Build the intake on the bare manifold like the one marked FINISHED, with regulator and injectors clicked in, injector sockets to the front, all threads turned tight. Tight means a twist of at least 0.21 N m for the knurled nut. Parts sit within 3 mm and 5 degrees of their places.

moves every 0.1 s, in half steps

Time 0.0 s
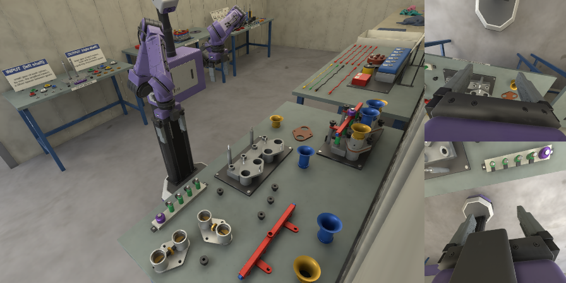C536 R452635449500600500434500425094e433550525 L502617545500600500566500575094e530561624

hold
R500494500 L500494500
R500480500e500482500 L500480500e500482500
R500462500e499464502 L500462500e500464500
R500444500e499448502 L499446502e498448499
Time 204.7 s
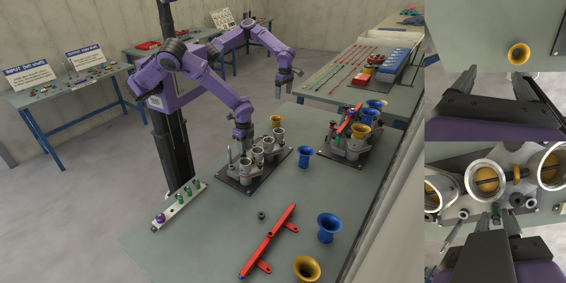C536 R523672464500600500434500425032e463560460 L587657560500600500420500439078e547580630

R495416497
R477420488
R456434472
R423458449e422462467
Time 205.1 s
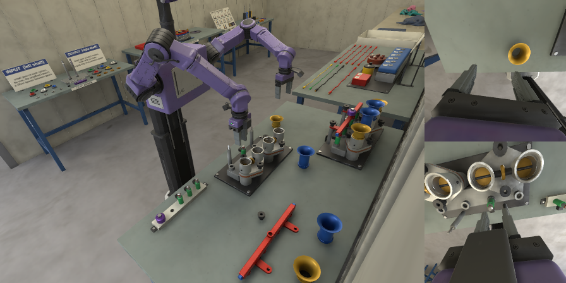C536 R518659461501600499434500425032e455551460 L587657560500600500420500439078e547580630

R397482430502500501504e411470454
R377506417e405480449
R370524413e408490452
R370540413499500502500e414500453
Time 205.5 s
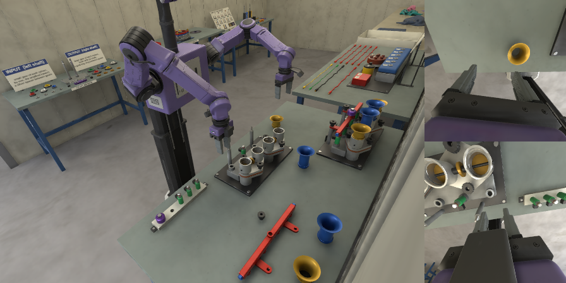C536 R498660447501600500434501425036e439547452 L587657560500600500420500439078e547580630

R373548415
R377556417
R384560421
R403562436e456526465
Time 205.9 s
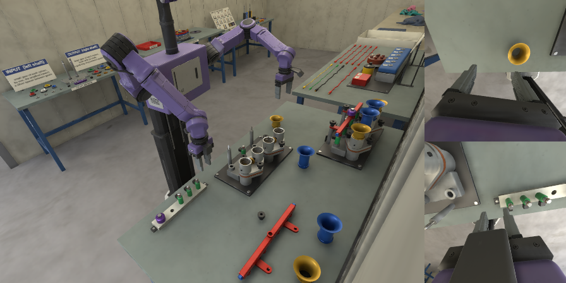C536 R477669434501600500434501425036e425549444 L587657560500600500420500439078e547580630

R428556452e473526470
R460538474e490518481
Re501506494
hold
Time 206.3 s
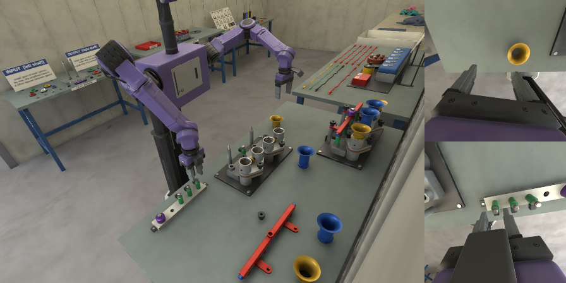C536 R470676429500600500434500425036e422552440 L587657560500600500420500439078e547580630

hold
hold
R498508499
R497524501
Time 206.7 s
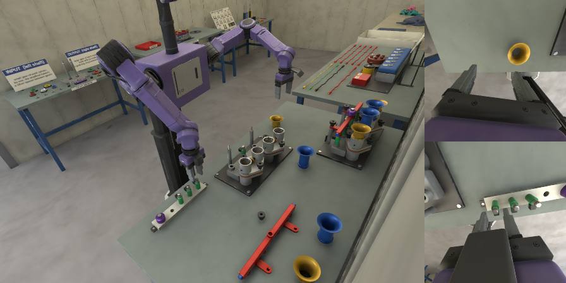C536 R470676429500600500434500425036e422552440 L587657560500600500420500439078e547580630

R498558499
R500584500
R500576500
R500546500
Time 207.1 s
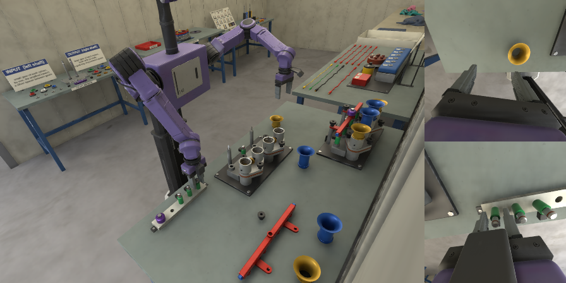C536 R470688429500600500434500425036e431558438 L587657560500600500420500439078e547580630

hold
hold
hold
R500498500500500500464
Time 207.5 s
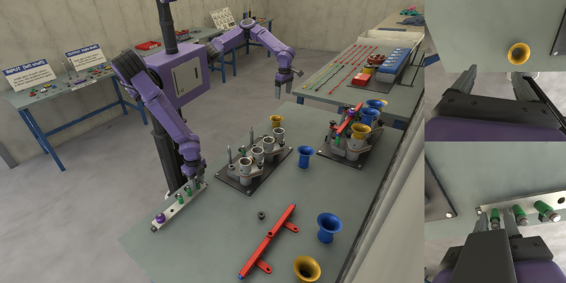C536 R469689429500600500434500425036e433559437 L587657560500600500420500439078e547580630

hold
R500500500
hold
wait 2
R500490500
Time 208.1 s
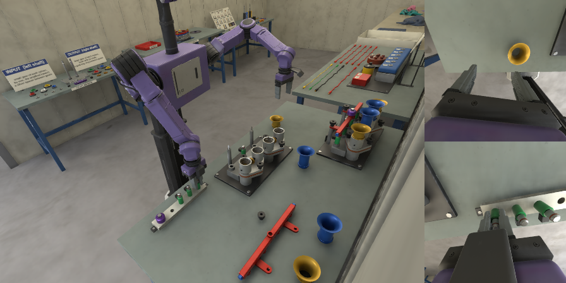C536 R470689429500600500434500425020e432559437 L587657560500600500420500439078e547580630

R500480500
R500468500
R500462504e469480506
R507448520
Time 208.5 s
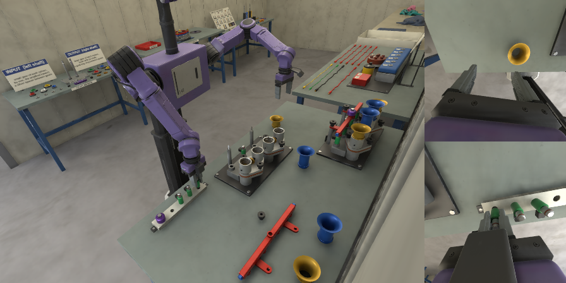C536 R470685429500600500434500425020e429557438 L587657560500600500420500439078e547580630

R520436543
R536426572
R552422597
R565424610e522452560
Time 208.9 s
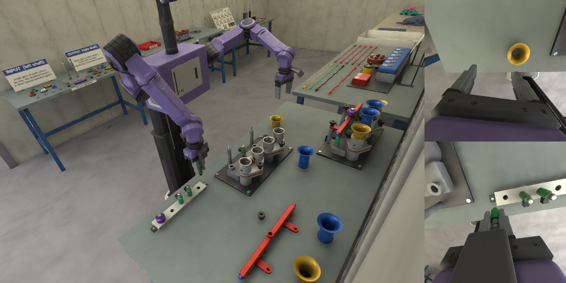C536 R475673439500600499434500425020e428548446 L587657560500600500420500439078e547580630

R575428613e529462556
R584436609e536474551
R593442605e548482549
R606450598e559494546
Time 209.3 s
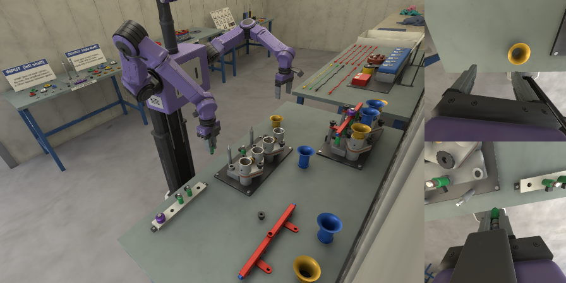C536 R489661458500600499434499425020e435542456 L587657560500600500420500439078e547580630

R619456592e570504543
R628468583e581518539
R635480573e589532537
R640500560
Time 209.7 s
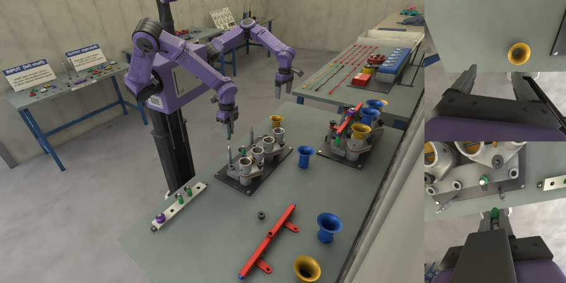C536 R510655473499600499434499425020e448544463 L587657560500600500420500439078e547580630

R642520549
R626548536
R607572526
R572588514
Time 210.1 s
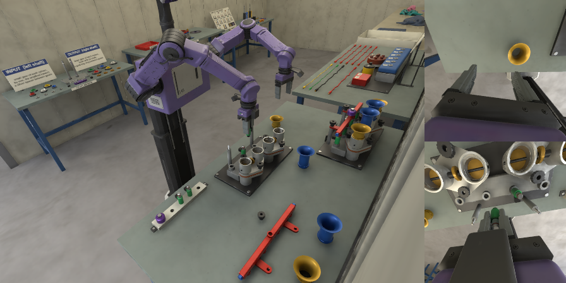C536 R532661480499600500434499425020e466556469 L587657560500600500420500439078e547580630

R543588505
R518562501
R505532498
hold
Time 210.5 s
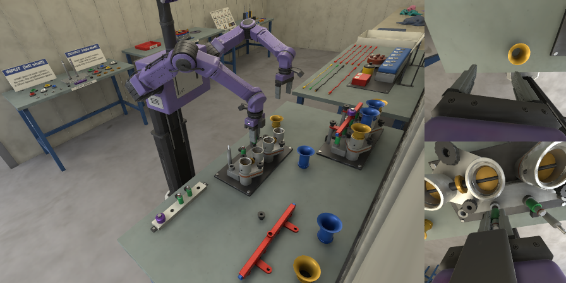C536 R537673481500600500434500425020e473565471 L587657560500600500420500439078e547580630

R500502500
hold
hold
R500504500500498500500
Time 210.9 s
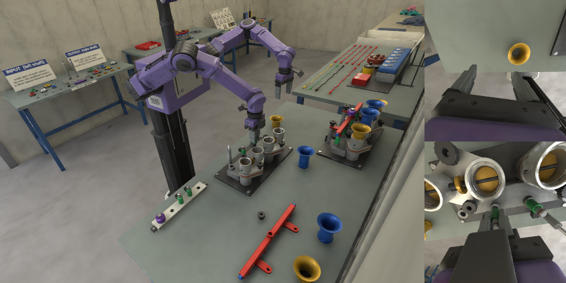C536 R537673481500600500434500425020e473565471 L587657560500600500420500439078e547580630

R499508502
R499512502
R500512500
R500512500e504512493
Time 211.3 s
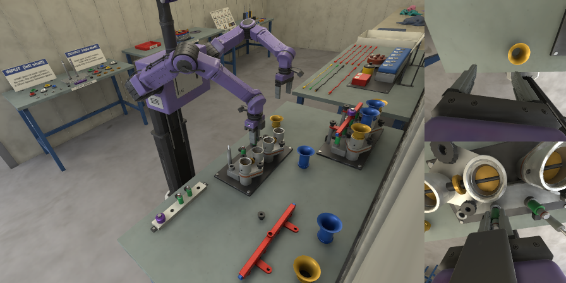C536 R537675481500600500434500424020e474566471 L587657560500600500420500439078e547580630

R500514500
R500514500
R500516500
R501514498
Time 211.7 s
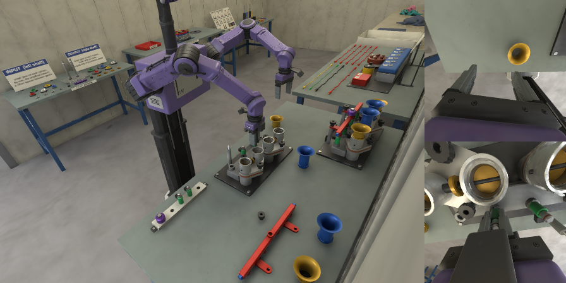C536 R537678481500600500434500425020e474568470 L587657560500600500420500439078e547580630

R500514500
R500518500
R500524500
R500528500
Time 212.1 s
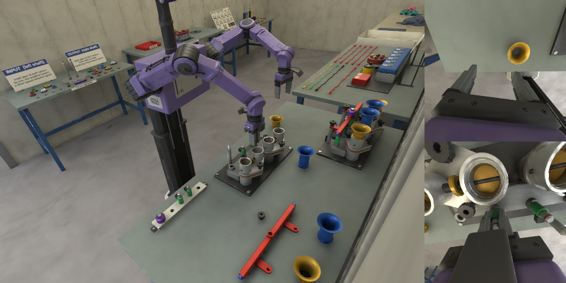C536 R537678481500600499434500425020e475569470 L587657560500600500420500439078e547580630

R504502497
R503500499
hold
hold
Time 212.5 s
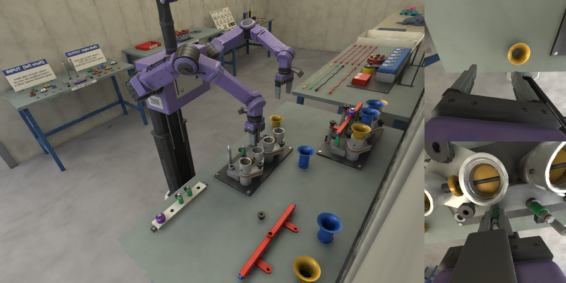C536 R537678481500600499434500425020e474568470 L587657560500600500420500439078e547581630

hold
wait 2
R500498500
R500496500
R500494500
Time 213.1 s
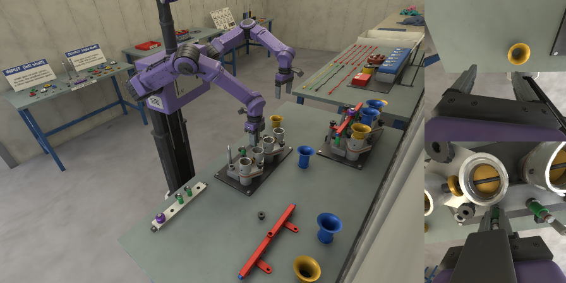C536 R537678481500600499434500425020e474568471 L587657560500600500420500439078e547580630

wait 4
R500498500500500500500
hold
hold
hold
R500500500
hold
hold
hold
R500500500500500500512
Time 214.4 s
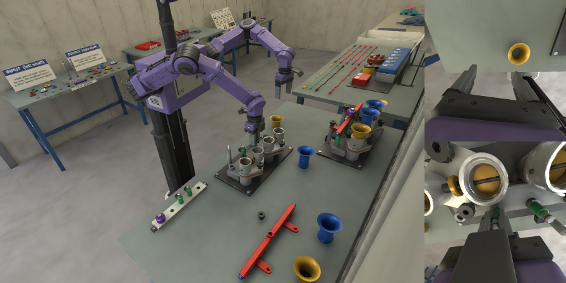C536 R537678481500600499434500425020e474568471 L587657560500600500420500439078e547580630

hold
hold
hold
R498494499
R500474500
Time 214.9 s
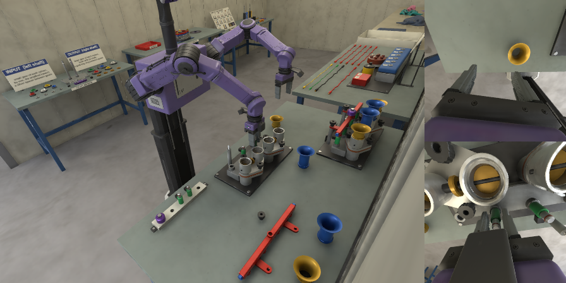C536 R537678481500600499434500425032e474568471 L587657560500600500420500439078e547580630

R500450500
R500428500
R496420495
R480422482
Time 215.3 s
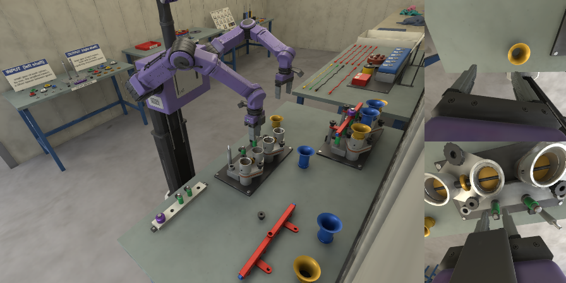C536 R537667481500600499434500425032e471562471 L587657560500600500420500439078e547580630

R458434464
R425448437e428446452
R399464413
R382480399502500501500
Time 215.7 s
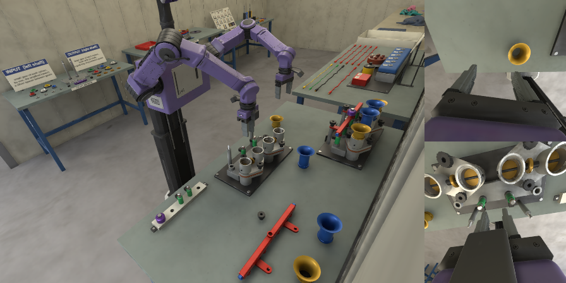C536 R527657472501600499434500425032e459552464 L588657560500600500420500439078e547580630

R374494393501500503504
R372504392e397476438
R375510391
R374516393
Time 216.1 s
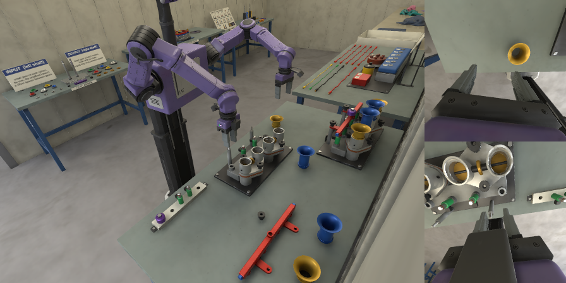C536 R505657454500600500434500425036e441547453 L587657560500600500420500439078e547581630

R375522391
R372526392e397510451
R374530393
R374534393
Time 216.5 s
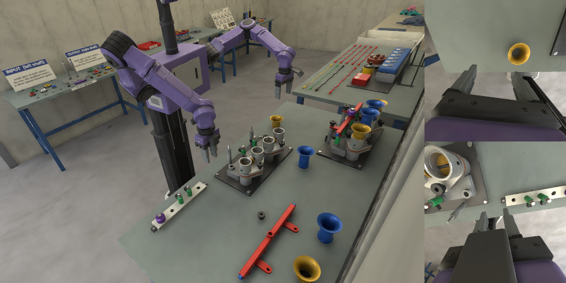C536 R484660435500600500434501425036e423548445 L587657560500600500420500439078e547581630

R376540394
R377548395e412536466
R385554401
R405560419
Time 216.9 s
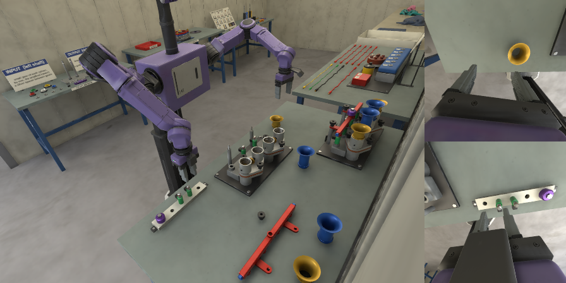C536 R463668418500600501434501424036e407554439 L587657560500600500420500439078e547580630

R430556440
R459540466
hold
R496504495
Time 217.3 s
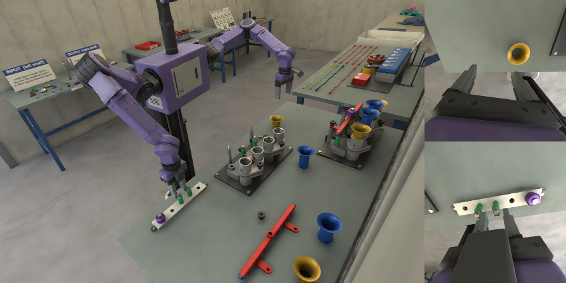C536 R454676410500600500434500425036e403558436 L587657560500600500420500439078e547580630

R498500499
hold
hold
R500502500
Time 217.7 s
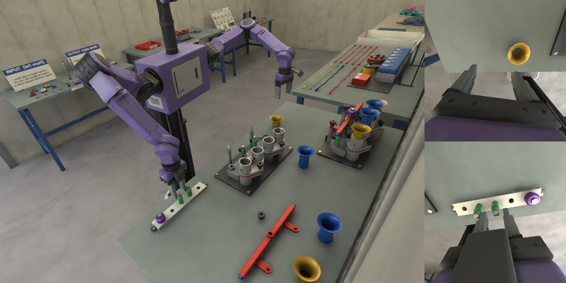C536 R454676410500600500434500425036e404558436 L587657560500600500420500439078e547580630

R499510502501502498500
R496522503501504498500
R496556503e517532477
R497584501e532548467
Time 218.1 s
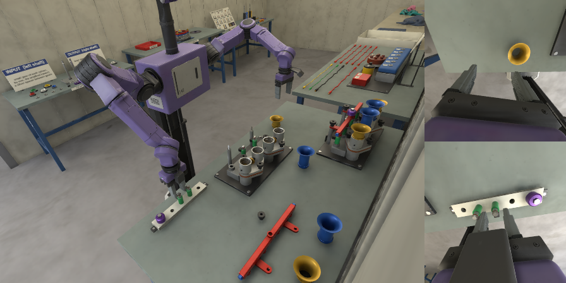C536 R453679410500600500433500426036e405560434 L587657560500600500420500439078e547580630

R499578502e530544471
R500546500
R500514500
hold
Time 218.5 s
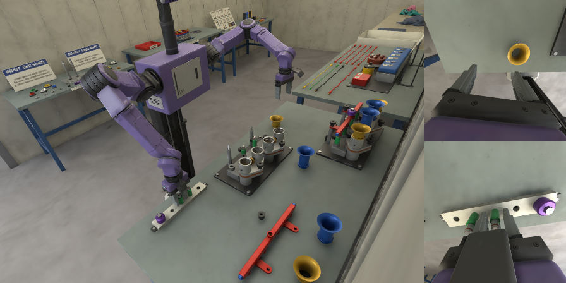C536 R453690410500600501433500426036e409566431 L587657559500600500420500439078e547580630

hold
R500500500500500500464
hold
hold
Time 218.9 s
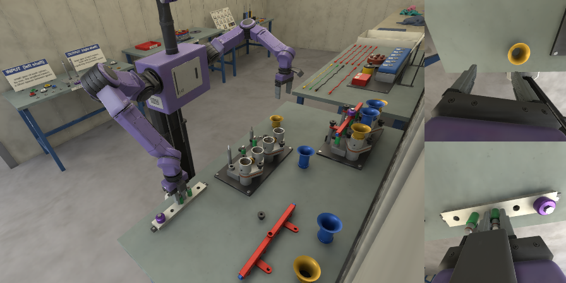C536 R453689410500600500433500426020e409566431 L587657560500600500420500439078e547580630

hold
hold
hold
R500490500
R500478500
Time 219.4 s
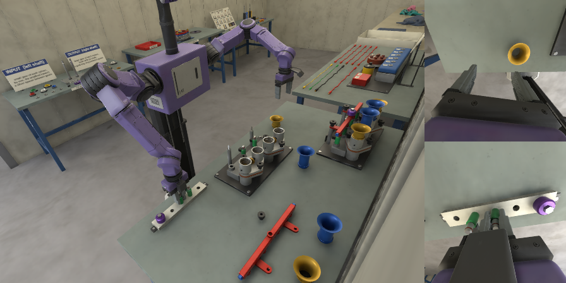C536 R453689410500600500433500426020e409566431 L587657560500600500420500439078e547580630

R503462499
R505452498
R530438500
R560428503e511472517
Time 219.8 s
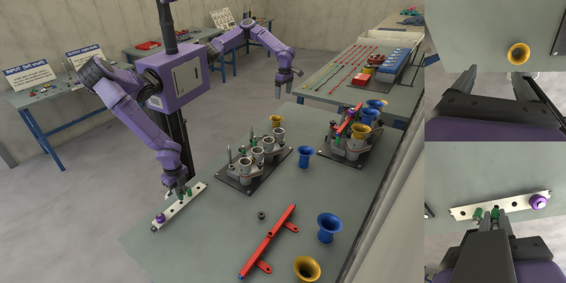C536 R456680410500600500433500426020e406562433 L587657560500600500420500439078e547580630

R602430510e544480510
R633440520e574488506
R649458540e600492509
R652470560e611494517
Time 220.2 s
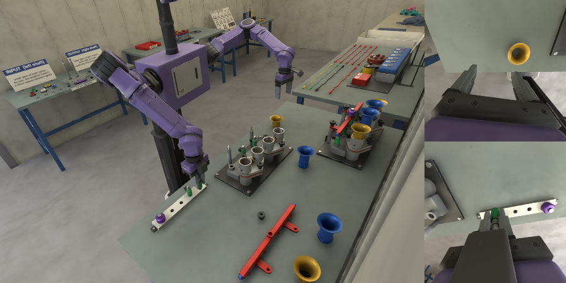C536 R478670414499600500433500426020e418558435 L587657560500600500420500439078e547580630

R641484583e613494527
R630494605e608494536
R610504624501498498500e601494544
R590514631e594494549
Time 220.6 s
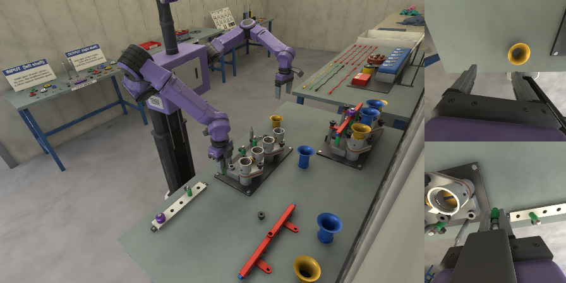C536 R500669432500600500433500425020e437557441 L587657560500600500420500439078e547581630

R563522618e580498546
R543528594e561502538
R522522555e536504522
R507512524e516504509
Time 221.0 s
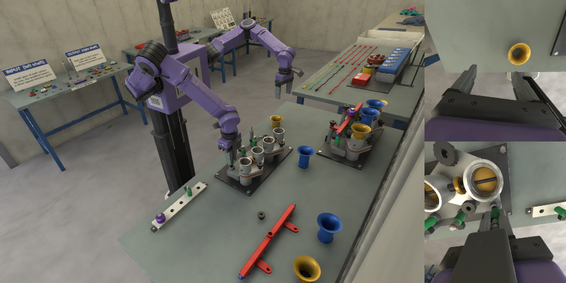C536 R508673447500600500434500425020e449557448 L587657560500600500420500439078e547580630

hold
hold
hold
hold
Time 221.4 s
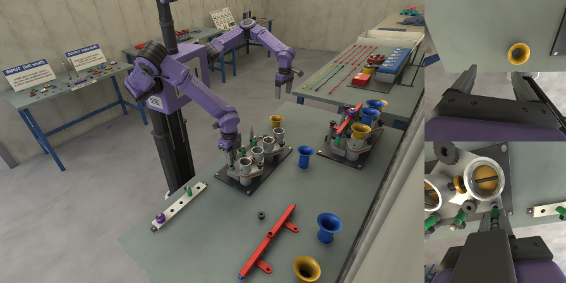C536 R507673448500600501434501425020e450558448 L587657560500600500420500439078e547580630

R500502500
R498506499
R498510499
R499512497
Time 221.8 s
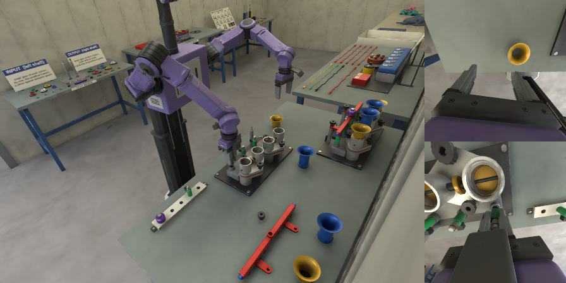C536 R507675447500600501434500425020e450558448 L587657560500600500420500439078e547580630

R500514500
R500514500
R500514500
R500516500
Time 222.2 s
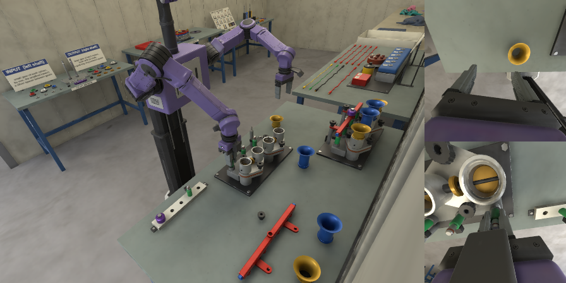C536 R507677448500600501434500425020e451559448 L587657560500600500420500439078e547580630

R500514500
R498514499
R498516499
R498522499500500500500
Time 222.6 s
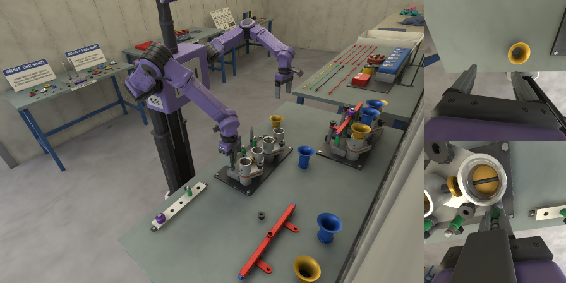C536 R508678448501600500434500425020e452560448 L587657560500600500420500439078e547580630

R498526499
R499532497
R502502496
hold
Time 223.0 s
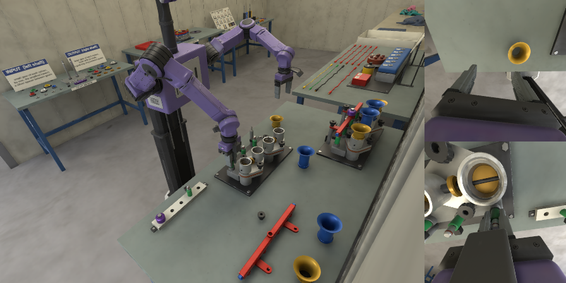C536 R507678448501600500434500425020e453560448 L587657560500600500420500439078e547580630

hold
R501500498
hold
hold
R501498498
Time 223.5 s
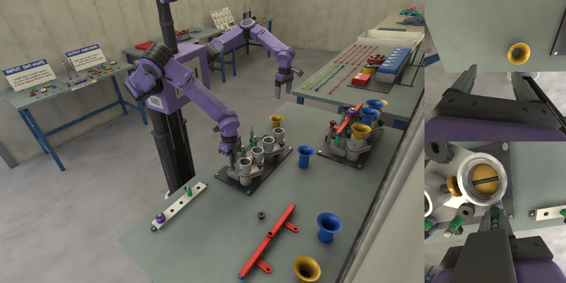C536 R507678448500600500434500425020e452560448 L587657560500600500420500439078e547580630

R501496498
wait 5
R500500500500500500500
hold
hold
hold
R500500500500500500512
hold
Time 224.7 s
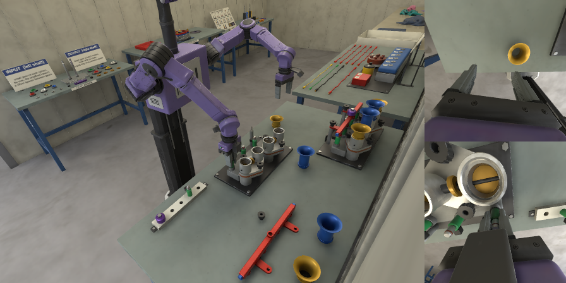C536 R507678448500600500434500425030e452559449 L587657560500600500420500439078e547580630

hold
hold
R498490499
R498466499
R499442497
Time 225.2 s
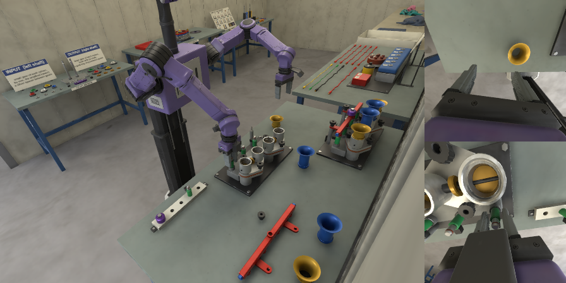C536 R507676448500600500434500425032e451558449 L587657560500600500420500439078e547580630

R501424498
R491426495
R474440486
R445464468e434478483
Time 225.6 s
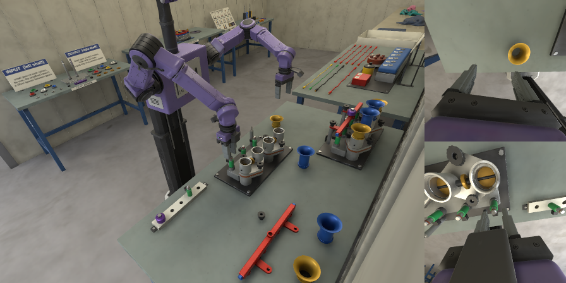C536 R506664447501600500434500425032e444552450 L587657560500600500420500439078e547580630

R411492445e420488468
R384516428502500501504
R368534420
R365544418
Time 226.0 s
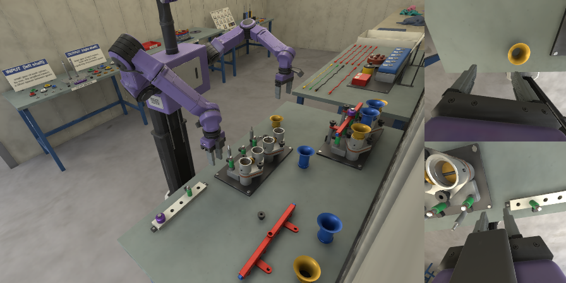C536 R491664438501600500434501425036e429550444 L587657560500600500420500439078e547580630

R366550420499500502500e413520467
R376552426e420524471
R395546438e434524475
R423536454e457518483
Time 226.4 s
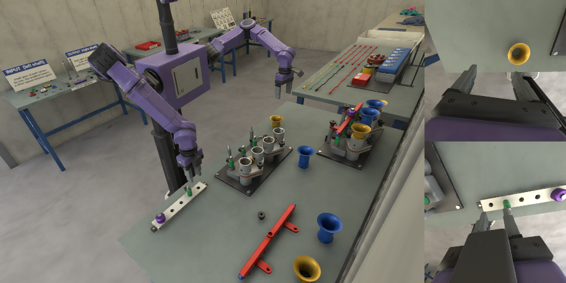C536 R467673423501600501434501425036e414554438 L587657560500600500420500439078e547581630

R456520472e477510492
hold
hold
hold
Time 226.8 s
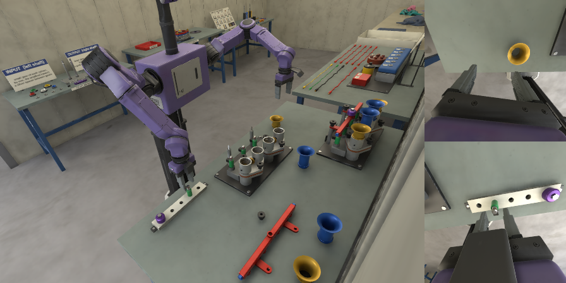C536 R461676420500600500434501425036e411556437 L587657560500600500420500439078e547581630

hold
R500508500
R502522501
R502558501498502499500
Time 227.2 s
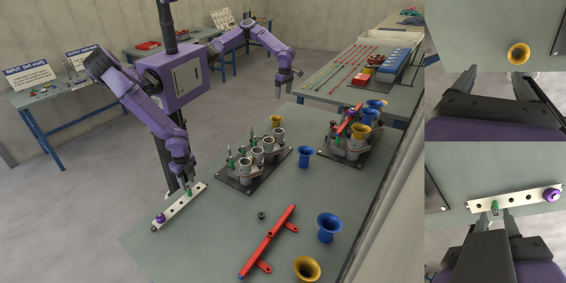C536 R461677420500600500434500425036e412556437 L587657560500600500420500439078e547581630

R503584499
R500576500e546540475
R500546500500500500500
hold
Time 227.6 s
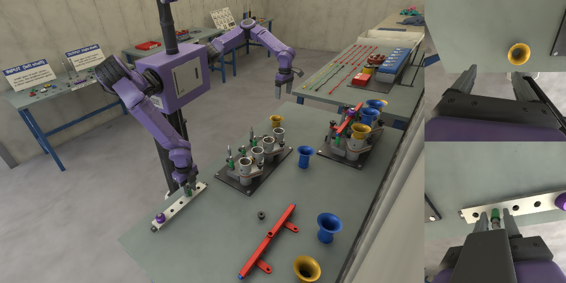C536 R462689420500600500433500425036e420562433 L588657560500600500420500439078e547580630

hold
hold
R500500500500500500464
hold
